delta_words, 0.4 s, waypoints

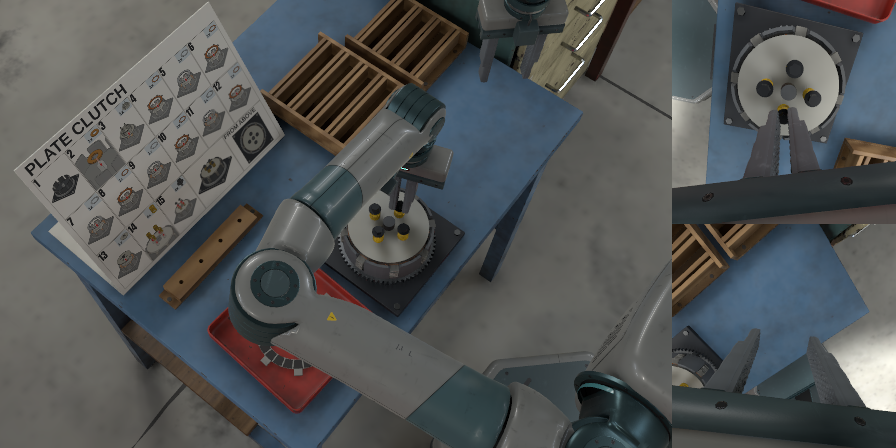R 287 1162 861, 0 100 0, 99 0 11, 60. L 111 1249 656, 0 100 0, -95 0 31, 11. Camera 2140, 0 90 44, 100 0 0

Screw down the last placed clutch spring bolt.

R right 0 tipaway 0 L right 0 ccw 13 open 15
